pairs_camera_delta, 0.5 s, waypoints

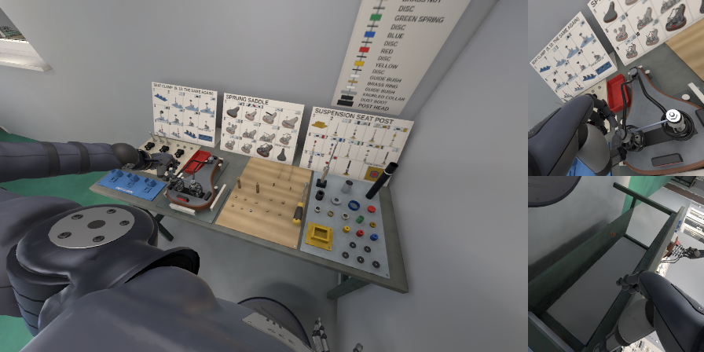R 233 501 552, 52 -41 75, -86 -21 47, 96, tips 15 -12 123, 21 106 124, 4 106 125, -13 107 122, -28 104 102. L -364 -2 698, 0 66 75, -9 75 -66, 4, tips 17 -33 106, 19 -60 108, 7 -43 68, -10 -41 60, -21 -39 54. Head 32 49. Camera 1448, 0 -66 -75

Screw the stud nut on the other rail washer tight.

R: position x=+0 y=+0 z=+0 thumb thumb_x=+0 thumb_y=+0 thumb_z=+0 ring ring_x=+0 ring_y=+0 ring_z=+0 | L: position x=+0 y=+1 z=-2 rotation rx=-0.2 ry=-26.9 rz=-30.8 grip=+1 thumb thumb_x=+1 thumb_y=+0 thumb_z=+0 index index_x=-1 index_y=-1 index_z=+0 middle middle_x=+0 middle_y=+0 middle_z=+6 ring ring_x=-1 ring_y=+0 ring_z=+4 little little_x=+0 little_y=+0 little_z=+4
